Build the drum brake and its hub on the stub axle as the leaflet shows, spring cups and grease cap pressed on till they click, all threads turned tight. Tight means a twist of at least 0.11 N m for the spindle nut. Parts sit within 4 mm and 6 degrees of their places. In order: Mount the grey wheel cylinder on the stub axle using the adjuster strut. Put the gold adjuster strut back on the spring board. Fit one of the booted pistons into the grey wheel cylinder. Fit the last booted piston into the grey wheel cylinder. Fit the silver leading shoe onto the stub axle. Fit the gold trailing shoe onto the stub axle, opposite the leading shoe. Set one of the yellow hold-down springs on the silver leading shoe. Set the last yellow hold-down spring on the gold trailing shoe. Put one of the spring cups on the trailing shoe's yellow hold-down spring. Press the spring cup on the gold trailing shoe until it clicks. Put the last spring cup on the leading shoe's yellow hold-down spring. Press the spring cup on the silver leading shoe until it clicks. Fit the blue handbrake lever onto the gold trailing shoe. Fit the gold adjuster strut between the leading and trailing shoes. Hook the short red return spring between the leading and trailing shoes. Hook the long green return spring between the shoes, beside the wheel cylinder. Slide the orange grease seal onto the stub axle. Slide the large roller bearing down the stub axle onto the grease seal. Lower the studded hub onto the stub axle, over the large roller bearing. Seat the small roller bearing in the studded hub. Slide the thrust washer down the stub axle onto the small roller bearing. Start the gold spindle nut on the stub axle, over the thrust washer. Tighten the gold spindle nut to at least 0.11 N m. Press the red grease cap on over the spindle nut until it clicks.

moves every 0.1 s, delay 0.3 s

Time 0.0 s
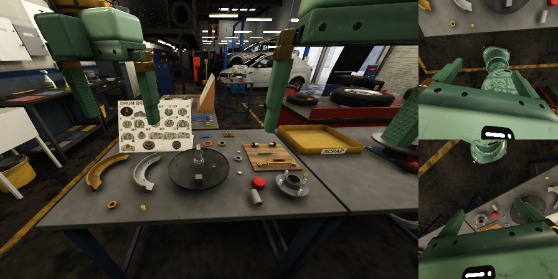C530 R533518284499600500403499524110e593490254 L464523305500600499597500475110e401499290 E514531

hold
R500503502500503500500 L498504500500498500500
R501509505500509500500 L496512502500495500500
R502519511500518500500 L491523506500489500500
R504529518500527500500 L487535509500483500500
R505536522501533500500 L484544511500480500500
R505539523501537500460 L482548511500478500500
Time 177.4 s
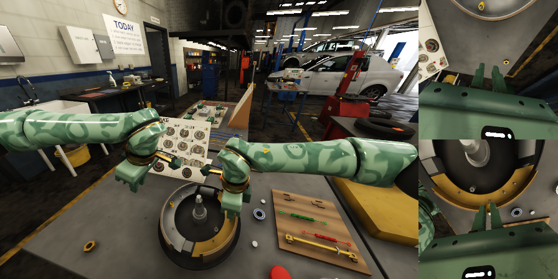C530 R517604314500600500526500596011e582535286 L446584322464593509474499403018e395531303 E514531

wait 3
R501500501
R502502501
R501505501
R500509500
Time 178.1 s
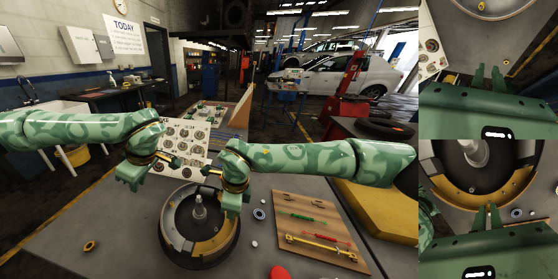C530 R517604314500600500526500596011e582536286 L446584322464593509474499403018e395531303 E514531

R500513499
R500515499
R500513500
R500509500
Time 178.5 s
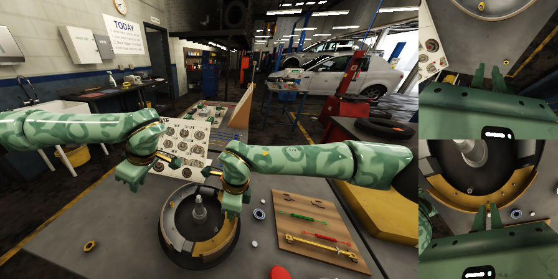C530 R517606314500600500526500596011e582537287 L446584322464593509474499403018e395531303 E514531

R500505499
hold
hold
hold
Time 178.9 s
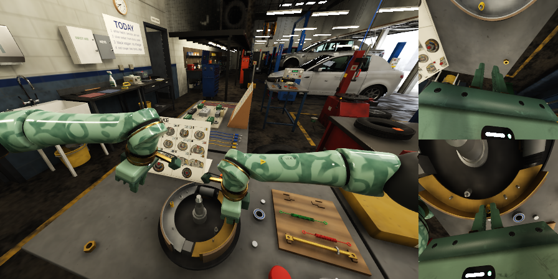C530 R517612314500600500527500596011e581540287 L446584322464593509474499403018e395531303 E514531

R500500500500500500510
R500500500500500500507
hold
R500500499
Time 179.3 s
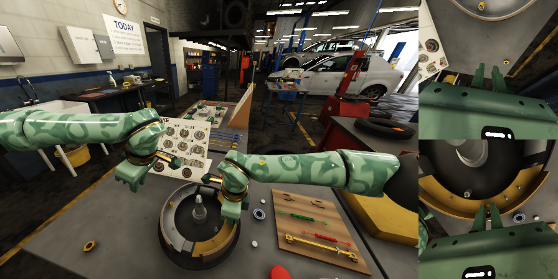C530 R517612314500600500527500596016e581541287 L446584322464593509474499403018e395531303 E514531

hold
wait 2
R500493500
R501485500
R504477502500502500500
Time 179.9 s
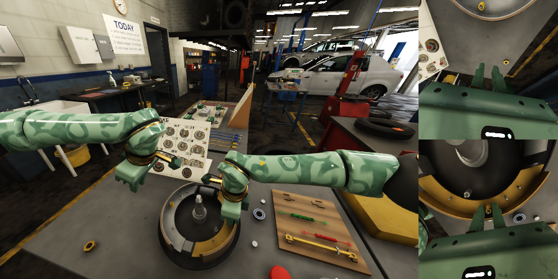C530 R517613314500600500527500596018e581541287 L446584322464593509474499403018e395531303 E514531

R509473507500505500500
R521480516500511500500
R532490524500517500520
R540502530500522500500
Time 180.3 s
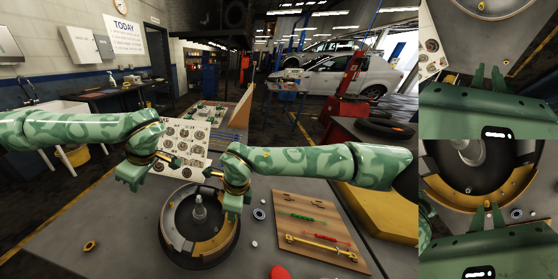C530 R519605315500600500529500596018e582537286 L446584322464593509474499403018e395531303 E514531

R543512532500524500500
R543520531500523499500
R541525531500522499500
R540526530501522499500
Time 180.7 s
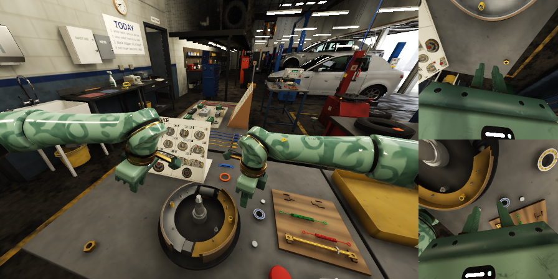C530 R533603327499600500554501584038e588535284 L446584322464593509474499403018e395531303 E514531

R537525527501520499500
R528519520501515500500
R517512513501509500500
R508505506501504499500
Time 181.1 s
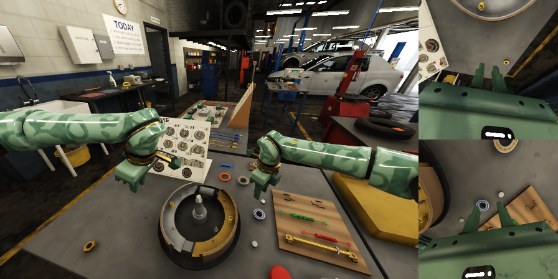C530 R551613340500600499579501561038e592542283 L446584322464593509474499403018e395531303 E514531

hold
hold
hold
hold
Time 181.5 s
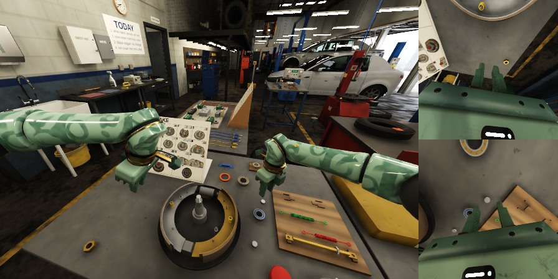C530 R558618345500600499586500551038e591547283 L446584322464593509474499403018e395531303 E514531

hold
R499512499
R498524498500501501500
R498526498
R499522499501500500500
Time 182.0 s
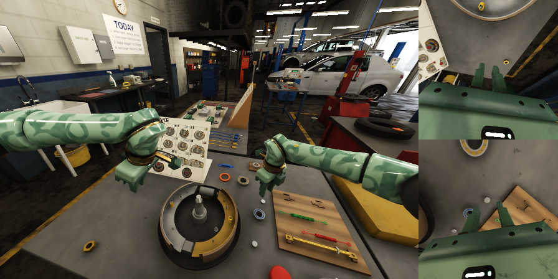C530 R558619345500600500586500552038e591547283 L446584322464593509474499403018e395531303 E514531

R499516499
R499511499
R500506499
hold
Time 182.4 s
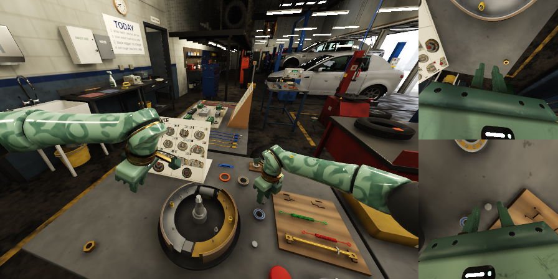C530 R557630344500600500586500551038e590553283 L446584322464593509474499403018e395531303 E514531

hold
R500499500500500500471
hold
hold
hold
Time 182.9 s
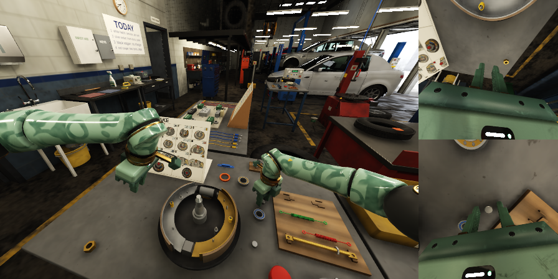C530 R557632344500600500586500551038e589555284 L446584322464593509474499403018e395531303 E514531

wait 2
R500493499
R498485498500499500500
R491475493500495500500
R482468486500490500500
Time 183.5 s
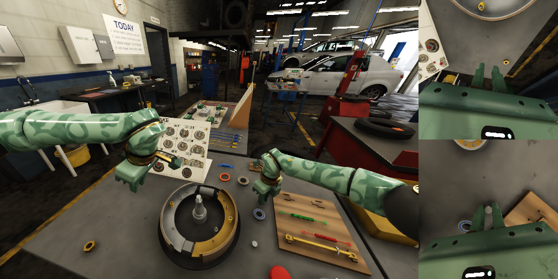C530 R557632344500600500586500551017e589555284 L446584322464593509474499403018e395531303 E514531

R472464479499485500500
R465465473499481500500
R460465469499478500500
R459467468499477500500
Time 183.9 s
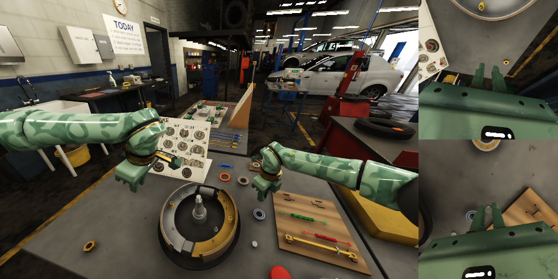C530 R553622341500600501582499558017e591548283 L446584322464593509474499403018e395531303 E514531

R456471467499476500500
R456478467499476500500
R461490470499479500500
R467502475499482501500
